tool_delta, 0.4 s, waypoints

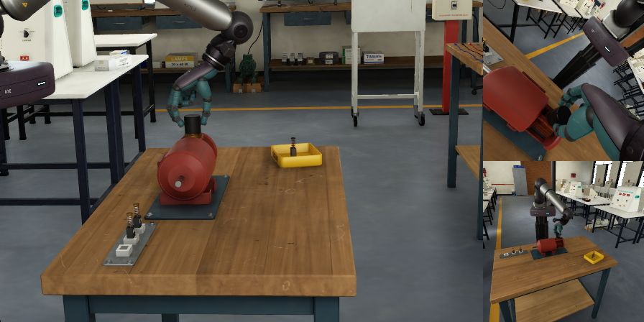R -128 368 1837, 0 100 0, -100 0 -8, 36, tips 15 20 125, 24 72 125, 6 72 125, -10 40 66, -21 39 59. Base. Camera 531, -1 25 97, 100 3 0

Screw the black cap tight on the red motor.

R500500501500500502478t505543482i497481494m499482492r500500496l501500497 B500500500
